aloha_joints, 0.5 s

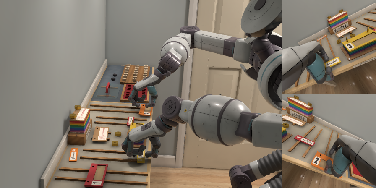R joints 127 51 -97 130 50 -75 92, 663 -95 24, 0 14 -99, 100 -6 -1, 12, tips 24 36 134, 26 81 136, 9 54 93. L joints -39 98 66 128 58 -53 62, 648 345 9, 1 -14 -99, -100 -4 0, 16, tips 24 -33 133, 25 -84 135, 9 -54 93. Torso joints 279. Base. Camera 616 1489 681, 3 -94 -35, -100 -5 4
[-0.689, 1.715, 1.153, 2.227, 1.009, -0.924, 1.089, 0.13, 0.024, -0.033, 0.133, 0.025, -0.084, 0.135, 0.009, -0.054, 0.093, 2.215, 0.896, -1.698, 2.268, 0.865, -1.306, 1.603, 0.10, 0.024, 0.036, 0.134, 0.026, 0.081, 0.136, 0.009, 0.054, 0.093, 0.279, 0.000, 0.000, 0.000]

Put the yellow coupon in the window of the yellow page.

[-0.691, 1.718, 1.149, 2.228, 0.997, -0.926, 1.095, 0.07, 0.024, -0.036, 0.133, 0.026, -0.077, 0.135, 0.009, -0.054, 0.092, 2.216, 0.896, -1.697, 2.268, 0.865, -1.307, 1.604, 0.10, 0.024, 0.035, 0.134, 0.025, 0.081, 0.135, 0.009, 0.054, 0.093, 0.279, 0.000, 0.000, 0.000]
